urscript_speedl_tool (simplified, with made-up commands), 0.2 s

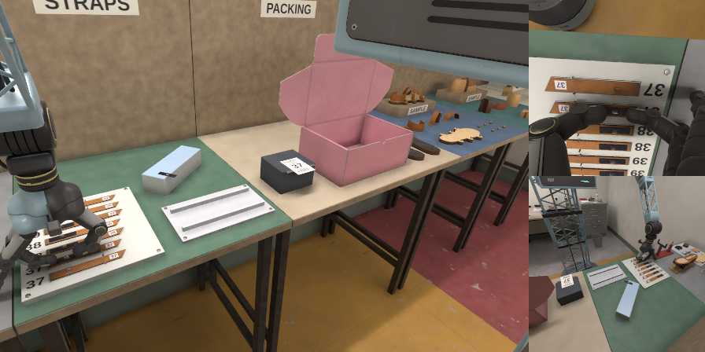R -370 481 487, 1 100 0, -83 1 -55, 27, tips 0 -27 155, 30 116 164, 0 23 157, -30 112 168. Base. Camera 496, 3 49 87, 100 -5 0

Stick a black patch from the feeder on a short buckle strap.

speedl(in_tool([0.000, -0.002, -0.003, 0.00, -0.01, 0.02]), a=5)
rq_move(209)
set_thumb([0.000, 0.000, 0.000])
set_index([0.000, -0.008, 0.007])
set_middle([0.000, -0.005, 0.001])
set_ring([0.000, 0.000, 0.000])
set_base([0.000, 0.000, 0.00])
